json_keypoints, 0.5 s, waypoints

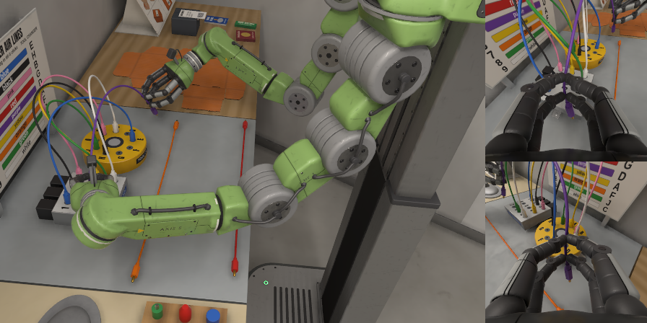R 570 -197 145, 66 58 -48, 69 -71 10, 0, tips 18 -4 147, 18 7 148, -18 7 148, -18 -7 148. L 621 174 144, 38 -80 -46, -92 -38 -9, 0, tips 18 3 147, 18 -7 148, -18 -8 148, -18 7 148. Base. Camera 306 866 839, -2 -76 -64, -99 -5 9
{"right": {"points": [490.8, -266.1, 202.3, 563.4, -189.9, 143.8, 577.3, -204.1, 145.9], "thumb": [17.7, -3.6, 147.0], "index": [18.4, 6.7, 147.7], "middle": [-18.4, 7.1, 147.9], "ring": [-18.4, -7.4, 147.8]}, "left": {"points": [574.8, 269.9, 199.8, 611.5, 170.2, 143.2, 629.9, 177.9, 145.1], "thumb": [17.9, 2.8, 147.1], "index": [18.4, -7.3, 148.0], "middle": [-18.4, -7.9, 148.1], "ring": [-18.4, 6.9, 147.9]}, "base": [0.0, 0.0, 0.000]}

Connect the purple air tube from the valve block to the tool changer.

{"right": {"points": [504.3, -237.6, 172.1, 594.2, -160.9, 149.1, 605.8, -177.3, 148.5], "thumb": [18.1, 17.7, 134.5], "index": [18.4, -24.4, 128.2], "middle": [-18.4, -24.1, 128.6], "ring": [-18.4, 23.7, 128.7]}, "left": {"points": [600.7, 242.8, 168.9, 642.0, 132.2, 145.2, 660.4, 140.6, 146.7], "thumb": [18.2, -18.8, 134.9], "index": [18.4, 24.1, 128.3], "middle": [-18.4, 24.4, 128.4], "ring": [-18.4, -24.6, 128.6]}}
